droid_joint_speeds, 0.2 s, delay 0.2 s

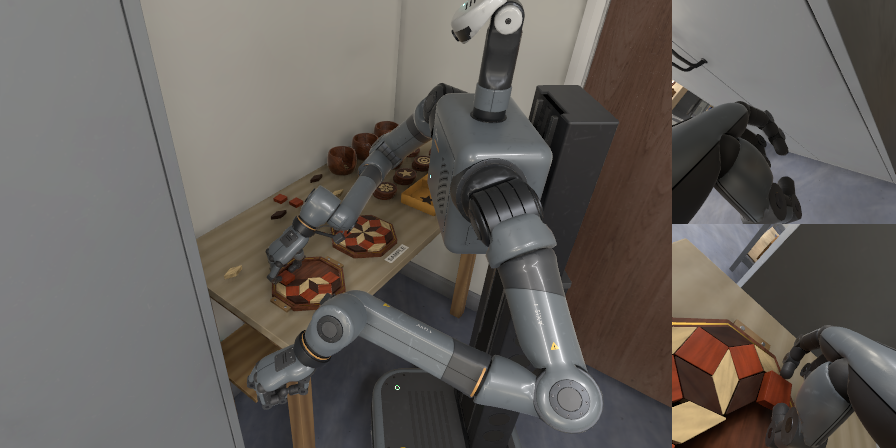R joints 23 42 -60 119 9 -62 33, 488 -40 30, 17 -13 -98, 76 65 4, 15, tips 17 24 108, 26 67 109, 6 44 64, -13 42 57. L joints -21 53 0 135 26 -70 42, 446 364 106, 0 1 -100, -98 -18 -1, 13, tips 17 -26 108, 26 -67 109, 6 -44 74, -13 -40 67. Torso joints 686. Base. Camera 331 872 868, 2 -80 -59, -100 -1 -1

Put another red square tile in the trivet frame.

[-0.03, -0.01, -0.02, -0.03, -0.04, 0.04, 0.01, 0.99, 0.000, 0.000, 0.000, 0.000, 0.000, 0.000, 0.000, 0.000, 0.000, 0.000, 0.000, 0.000, 0.00, 0.00, 0.00, 0.00, 0.00, 0.00, 0.00, 0.87, 0.000, 0.000, 0.000, 0.000, 0.000, 0.000, 0.000, 0.000, 0.000, 0.000, 0.000, 0.000, 0.000, 0.000, 0.000, 0.00]
